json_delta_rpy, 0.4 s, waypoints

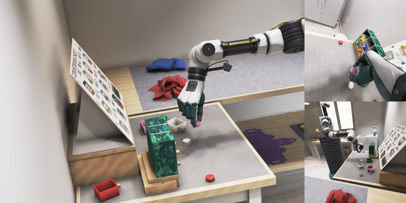R 427 -587 110, 0 0 -100, 88 48 0, 13, tips 15 26 124, 15 65 126, 6 44 69, -10 41 61, -21 40 55. Base. Camera 1204 493 772, -45 -80 -40, -84 53 -11

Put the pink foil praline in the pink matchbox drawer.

{"arm": {"position": {"x": 0.4, "y": 0.1, "z": 0.2}, "rotation": {"roll": 0.2, "pitch": -0.1, "yaw": -0.5}, "grip": 0.00, "thumb": {"thumb_x": 0.2, "thumb_y": 3.9, "thumb_z": -0.9}, "index": {"index_x": 0.5, "index_y": -3.6, "index_z": -0.8}, "middle": {"middle_x": -0.1, "middle_y": 0.0, "middle_z": -0.2}, "ring": {"ring_x": -0.1, "ring_y": 0.2, "ring_z": -0.1}, "little": {"little_x": 0.3, "little_y": 0.0, "little_z": -0.2}}, "base": {"forward": -11.6, "left": -53.7, "turn_left": 1.6}}
